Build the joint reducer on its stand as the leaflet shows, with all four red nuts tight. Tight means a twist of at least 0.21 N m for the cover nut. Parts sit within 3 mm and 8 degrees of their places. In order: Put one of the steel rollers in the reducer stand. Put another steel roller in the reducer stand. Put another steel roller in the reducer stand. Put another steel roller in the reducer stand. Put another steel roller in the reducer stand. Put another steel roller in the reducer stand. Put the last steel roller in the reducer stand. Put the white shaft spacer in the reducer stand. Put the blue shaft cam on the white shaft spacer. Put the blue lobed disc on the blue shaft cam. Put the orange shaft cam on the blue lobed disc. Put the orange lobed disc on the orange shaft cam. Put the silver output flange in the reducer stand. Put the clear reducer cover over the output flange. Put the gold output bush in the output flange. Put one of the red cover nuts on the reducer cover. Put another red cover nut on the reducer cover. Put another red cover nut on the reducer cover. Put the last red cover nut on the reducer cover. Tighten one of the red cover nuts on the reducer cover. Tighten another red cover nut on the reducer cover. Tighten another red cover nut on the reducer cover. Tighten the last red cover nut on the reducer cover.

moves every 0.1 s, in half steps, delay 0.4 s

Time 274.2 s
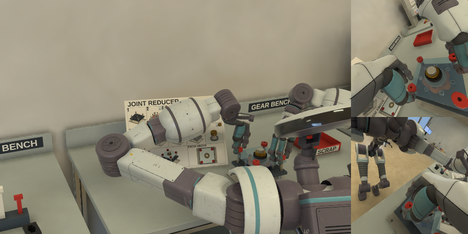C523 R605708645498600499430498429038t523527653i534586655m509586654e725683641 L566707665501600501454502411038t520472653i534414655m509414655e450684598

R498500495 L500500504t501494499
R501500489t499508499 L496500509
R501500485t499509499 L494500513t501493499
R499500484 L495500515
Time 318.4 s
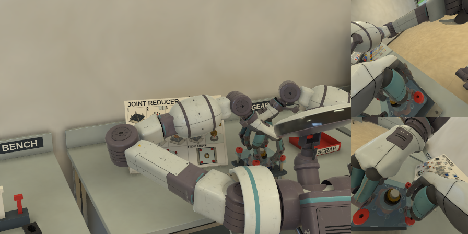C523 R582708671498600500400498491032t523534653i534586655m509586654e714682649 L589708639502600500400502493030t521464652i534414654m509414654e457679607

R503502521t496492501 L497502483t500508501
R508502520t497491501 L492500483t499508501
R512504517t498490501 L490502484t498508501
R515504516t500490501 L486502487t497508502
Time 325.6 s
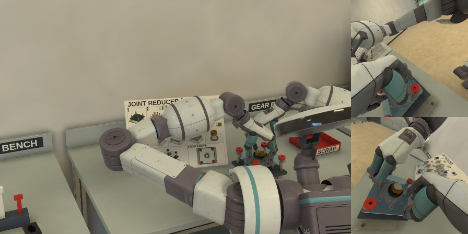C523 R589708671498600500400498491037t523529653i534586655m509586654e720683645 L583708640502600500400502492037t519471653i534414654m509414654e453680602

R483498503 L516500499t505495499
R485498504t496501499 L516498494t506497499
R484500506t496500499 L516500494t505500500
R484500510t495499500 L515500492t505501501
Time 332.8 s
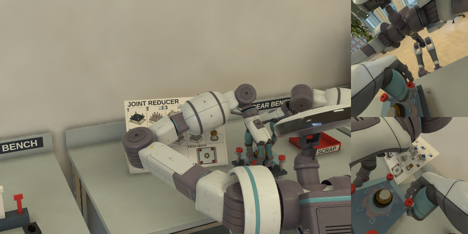C523 R594708675498600501418498557021t515538652i535579653m508580653e728673639 L578708636501600499440502580022t526464653i534420655m508424653e469687620

R502500501500440500500 L496498498501406498500t497503500m501496501
R502500501498442499500t503504501i499497501m501497501 L496498498501410498500t498494500i500505500m501504501e443468420
R500500500498448499500t502508501i499493501m500493501 L498496499501418498500t499489500i500509500m501508500
R499502502498462499500t501511500i500490500m500490500 L499498497502440496500t500488500i500511500m500511500
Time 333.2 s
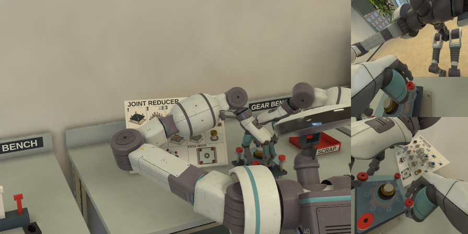C523 R594708675498600501404498527034t519532652i534585654m509586654e727678639 L578709635500600499408501540035t523470653i534415655m508416654e457684608

Rt500511500i500489500m500489500 Lt500490500i500508500m500507500
R499500502t500500499i500498499m500499499 Lt501500500i500501500m499500500
R500500500500504500500t500508497i499496498m499497498 L500502500500502500500t502492497i499504498m499503497
R502502501t501517494i498492497m499493496 Lt503483494i498508497m499508496
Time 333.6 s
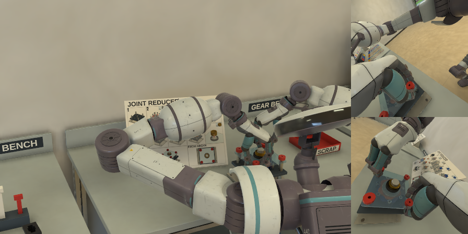C523 R594708675498600500401498490020t522538654i534579655m509579655e723683643 L578708635501600500401501483020t521463654i534423655m509423655e449678595

Rt502524492i498489496m499489495 Lt503477492i498512496m500510495
Ri498488496 Lt502481494i498510497m500508497
Lm500508497
hold
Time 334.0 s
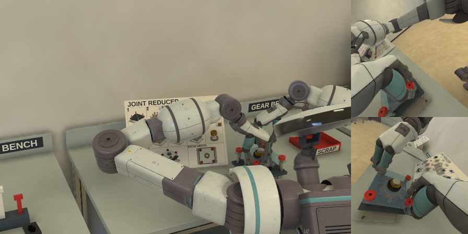C523 R594708675498600500400498491019t522539653i534578655m509578655e723683643 L578708635502600500401502484019t521462653i534423655m508423654e448678594

Rt503531488i497483495m499485494 Lt503472490i498515495m499513495
R500498500500502500500t503534486i497482494m499484493 L500500500500502500500t504469488i497517494m499514494
R500498500500512500500e504486495 L500500500500512500500t504467488i497518494m499515494
R500500500500528500500t504535486i497482493m500484493 L502500501500528500500t504467487e511506519
R499500502500538500500 L501500503500538500500
R500500500500542500500 L502500501500542500500t503465486i497519493m500515493
R501500503500536500500 L502500501500534500500t501465486
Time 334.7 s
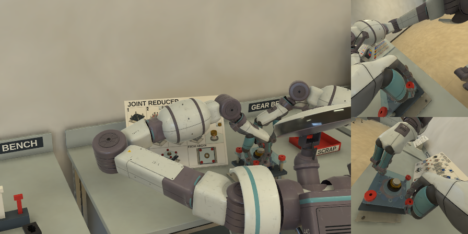C523 R594708675498600500400498494016t521540653i534577655m508577654e723682643 L578708635502600500401502487017t521461653i534424655m508424654e448679594

R501500503500520500500 L502500501500520500500t499465486
R501500503500508500500t510535486i497485494m499482492 L501500498499510502500m500513494
hold
L501500498500502500500
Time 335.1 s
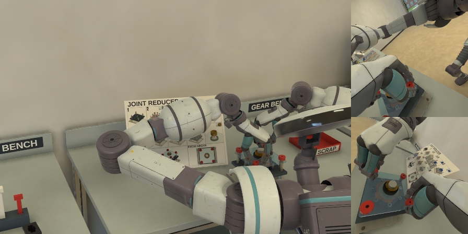C523 R594708675498600500402498520016t517540652i534575654m509578654e727679640 L578708635502600500401502513016t526461653i535424655m508426653e451682600

Rt512535486m498481492 Lt497465486
hold
R501500503500508500500 L501500498500506500500
R501500503500516500500 L501500498500516500500t496465485
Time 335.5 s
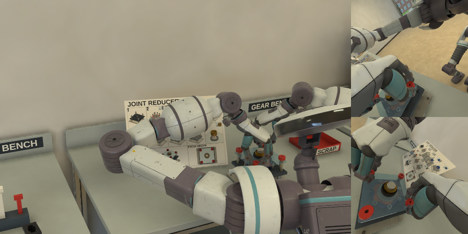C523 R594708674498600500403498523016t516540652i534575654m510579654e727678640 L578708636502600500401502516016t526461653i535424655m508426653e452682601

R501500503501524498500t513535486 L501500498500524500500e512502517
R501500503501530498500 L501502498500530500500
R501498503502530501500 L502500496500530500500
R499500502502528501500t514535485i496483494m499483492e505480494 L502500496500528500500t497466486m500511495
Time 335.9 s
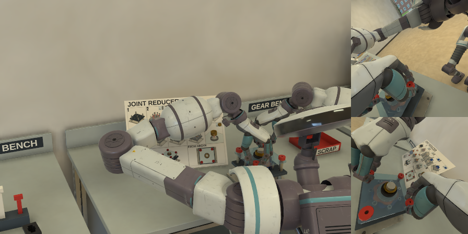C523 R594708674498600500404498528016t517540652i534575654m509579654e727678639 L578708636502600500402502520015t526461653i535424655m508427653e453683602

R500500500500522500500 L502502496499524502500
R500498500500516500500
Rt516535485 L500500496499508502500
hold
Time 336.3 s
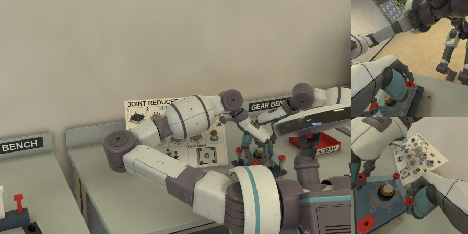C523 R594708675498600501411498545015t516541652i535575654m509577654e728675638 L578708636502600499408502538015t524461653i535423655m508428653e456684606

R499500502 Lt496466486i495521492
hold
hold
R499500502501500498500t509518494i497491497m499491496 L500502496500500500500t497482495i499511497m500505498
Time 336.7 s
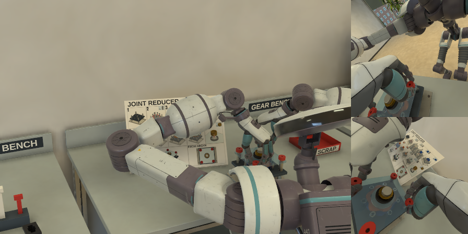C523 R594708675498600501414498551015t517541652i535576654m509577654e728673638 L578708636501600499410502544015t524461653i535423655m508428653e458685608

Rt499500500i500499500m500499500 Lt501500500i501500500m500501500
R499500502500500500500t500499500i500501500m500501500 L500500496500498500500t500500499m500499500
R502500501500498500500 Lt500500499i500499500
R502500501500496500500t501501500i500501500m500501500 L498502495500498500500t499500500i500499500m500498500
R500500500500492500500t501500500i500501500m500501500 L498500495500492500500
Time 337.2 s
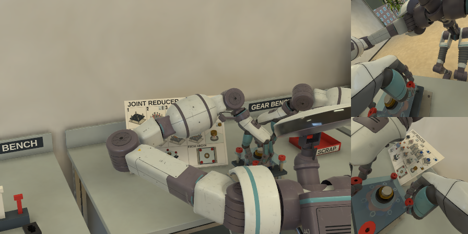C523 R594708675498600501413498550017t516539652i535576654m508577654e728673638 L578708636502600499410502543017t523462653i535422655m508428653e458685608

R500500500500466500500t501496500i499504500m500505500 L499500497500466500500t499503500i500495500m501494500e475484468
R500500500500438500500t505499501i498500500m501499500 L499500497500438500500t498500500i499504499m501497501
R500500500500420500500t505505499i498496499m500497499 L499498497500420500500i499508499
R500498500500420500500t505521495i498488497m500489497 L499498497500418500500t499499500i499507499m501498501e461464437
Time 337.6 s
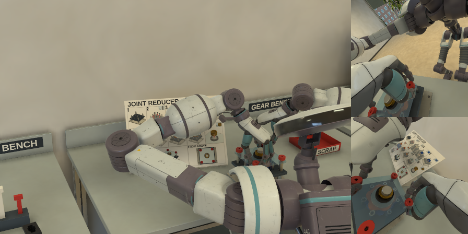C523 R594708675498600501411498545021t516538653i536579655m509579654e728674638 L578708635502600499408502538022t523464653i535420655m508425654e457685607

R500500500498446499500t505532489i497483495m499485494 L498498499501446498500t500495499i499502499m500502499
Rt504535486i497481494m499484493 Lt502481495i498508497m500508497
R498500499498498499500t502534486 Lt503469489i497515495m499515494
Rt501533486 L502498501502502501500t504468488i497516494m499514494
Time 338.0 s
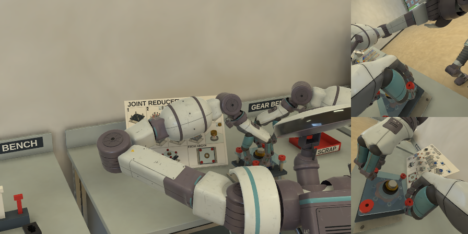C523 R594708675498600501400498499019t521539653i534578654m509578654e724681642 L578708635501600499400501492022t521465653i535424655m509421655e449679596

R500500500500502500500 L502498501t504466486i497517493m499515493
hold
hold
R498500499 Li497517494
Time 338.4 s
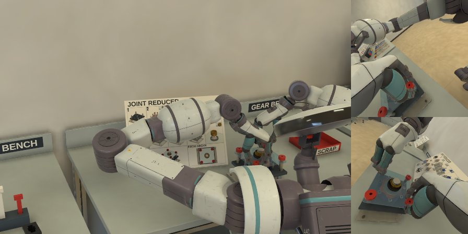C523 R594708675498600500400498491016t523541653i534577655m508577654e723682643 L578708635501600500401501483017t521462653i534425654m509424654e448677594

Rt500533486
hold
R498500499500502500500 L502498501501502498500
R498500499500510500500 L502498501501510498500
R498500499500524500500 L501498503500526500500
R498500499500536500500e521478483 L501500503500538500500
R500500500500542500500 L502500501500542500500
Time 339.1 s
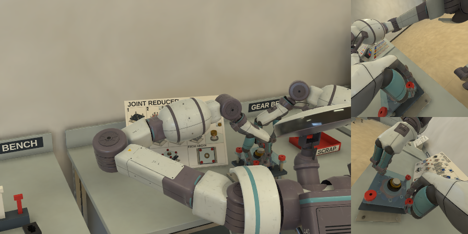C523 R594708675498600500400498492016t523541653i534577655m508577654e723682643 L578708635501600500401501484017t521461652i534425654m509424654e448678594

R499500502500536500500 L502500501500536500500
R499500502502522501500 L503500499500522500500t499467487i497519493m499513494
R500500504502510501500
R500500504 Lt496468487m500512495
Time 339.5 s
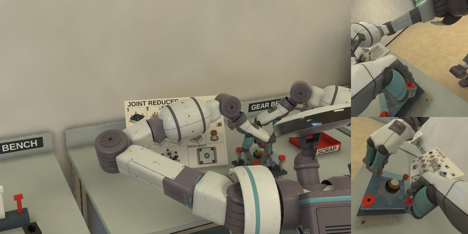C523 R594708675498600500401498510016t519541652i535576654m508578654e726678640 L578708635502600500400502503016t525461652i534424655m509425653e451681598

hold
hold
R500500504500510500500 L502500501500512500500e508498511
R500500504500520500500 L502500501500522500500t495468487i496517493
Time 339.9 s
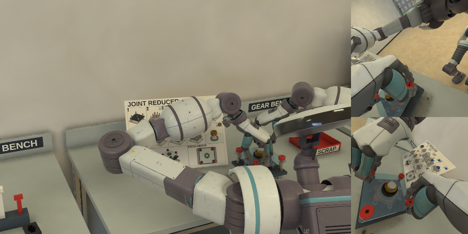C523 R594708674498600501403498524015t516541652i535575654m508579654e727677639 L578708635502600500401502516015t526461652i535425654m508426653e452682600

R500500504500528500500t509533486i497486494m499482492 L503500499500528500500
R500500504500530500500 L503500499500530500500
R502500505500530500500e503482495 L503500499499530502500t492468487m500511495
R502500505500526500500t512533487 L503500499499528502500
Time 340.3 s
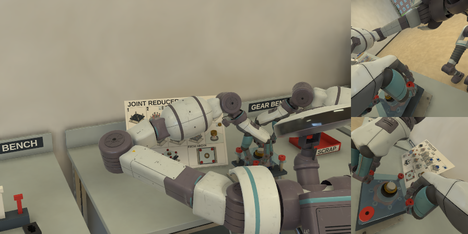C523 R594708674498600501404498530015t515541652i534574654m509579654e728677639 L578708635502600500403502522015t527461652i535425654m508426653e453682602

R502500505500518500500 L503500499500520500500
R501500503501510498500t513533487i496486495 Lt490468487i497518493m501510495
L503500499500506500500
Rt514533487 Lt489468487
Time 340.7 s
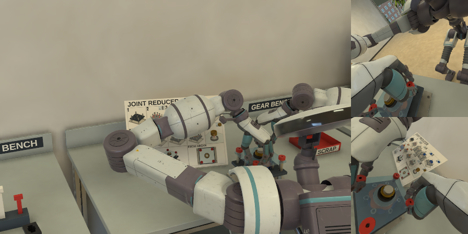C523 R594708674498600500412498547014t514542651i535574654m508578654e728674638 L578708635501600500408502540015t528460652i534424654m507427653e457684607

hold
Rt515533487i496485494 Lt488468486
Rt512525492i497488496m500487495 Lt496477492i497514496m500507497
Rt504509498i499496499m500496499 L503500499500502500500t496492498i499505499m500503499
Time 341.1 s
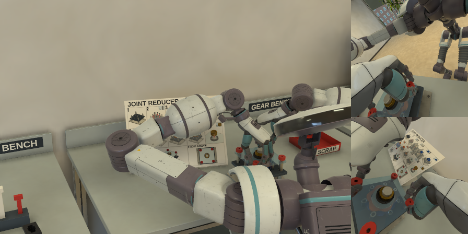C523 R594708674499600501414499550014t514542651i535574654m508578654e728673638 L578708636502600500410502544015t528461652i535424654m508427653e457685608

R501500503500500500500t499500500i500501500m500501500 L501500498500500500500t500501500i500499500m500499500
R501500503500498500500t500499500 L501500498500498500500
R501500503500498500500i500501500 Lt499500500m500499500
R501500503500498500500t501500500i499501500m500501500 L501500498500498500500t498500500i500499500m500499500
R502496501500496500500t501498500i499503500m500503500 L501498498500496500500t498502500i500497500m500497500
R502482501t503492500i499507500m500507500 L500482500t496506500i500493500m501491500e499484497
R502462501t505496500i499503500m501502500 L500462500t494503500i499498500m501494501e502476501
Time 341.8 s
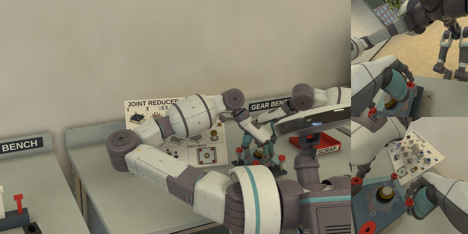C523 R594708675498600501413498549018t513539652i536576654m508579654e728673638 L578708635502600500409502542019t530463653i535422655m507426653e457684607

R506436501t504495501i499505500m501503500e498468495 L494436499500498500500t495504500i499497500m501494501e501464498
R518420500t503495501i499506500m501506500e502464490 L483422499500494500500t497505500i499495500m501494501e499480497
R541414502t503492501i499509500m500510500e519468478 L458414496500484500500t498508500i500491500m501491500e475462464
R568422506t502490500i500510500m500511500e534480465 L432422494499474502500t499510500i500489500m501489500e458458436
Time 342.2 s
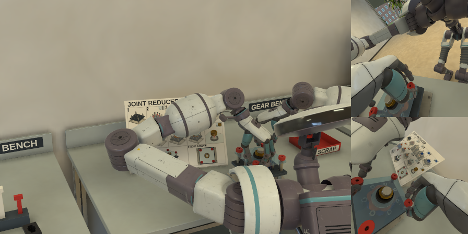C523 R594705675498600501412498548029t516534652i535582654m508584654e728672638 L578705635502600500409502541029t526468653i535417655m508419654e457682607

R591438508499500497500t502489500i500510500m500511500e551494453 L407436491499466502500t499511500i500489500m500489500e444472409
R603458507m500506500e558506448 L397456489499466502500t499507500e438492402
R604470509m500502500e553510448 L395470492499468502500e441500401
R597476511m500499500e551510449 L401476493499470502500i500499500m500499500e457502409
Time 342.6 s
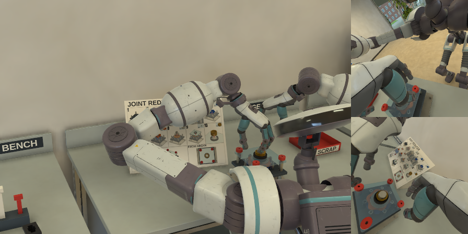C523 R604686676498600501412498548050t520524653i534593654m509595654e732666634 L568687635501600500404501528050t522477653i534407655m509407654e453674600

R582482508t500499500 L418480495499478502500e468502427
R564486506 L438482495501486503500
R536494504 L465492499
L488498501499498502500
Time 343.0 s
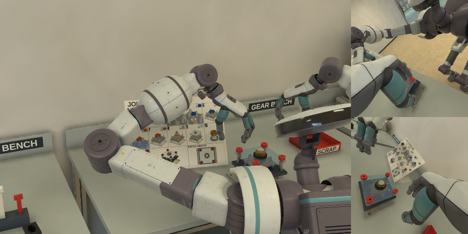C523 R623681677499600501412499548060t521518653i534598654m509599654e743668623 L549681633501600500400501507060t521482653i534402655m509402654e441674580

hold
hold
hold
hold
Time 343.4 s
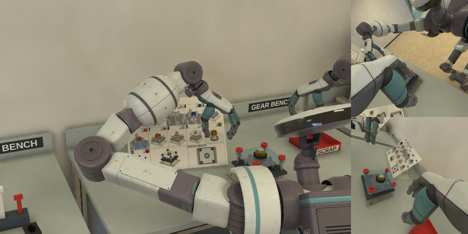C523 R631679678499600501412499547060t521518653i534598654m509599654e747669618 L541679632500600500400500501060t521482653i534402655m509402654e438674573

L500500500
hold
hold
hold
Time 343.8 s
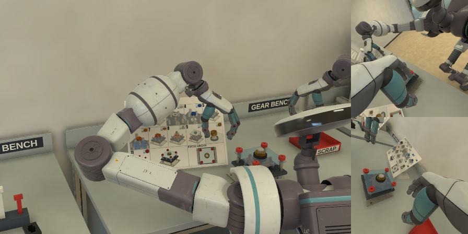C523 R631679678500600501412499548060t521518653i534598654m509599654e747669618 L541679632500600500400500501060t521482653i534402655m509402654e438674573

hold
hold
hold
hold
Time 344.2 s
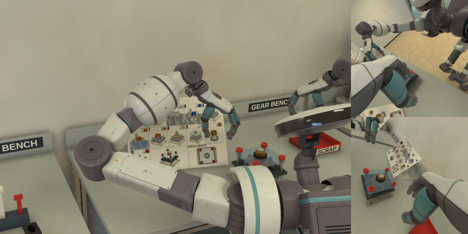C523 R631679678500600500412499548060t521518653i534598654m509599654e747669618 L541679632500600500400500501060t521482653i534402655m509402654e438674573

hold
hold
hold
hold
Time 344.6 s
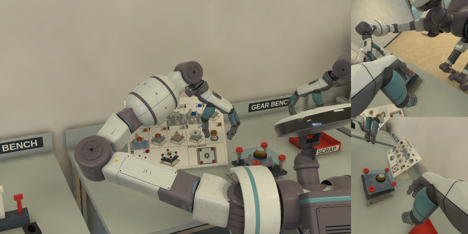C523 R631679678500600500412499548060t521518653i534598654m509599654e747669618 L541679632500600500400500501060t521482653i534402655m509402654e438674573

done
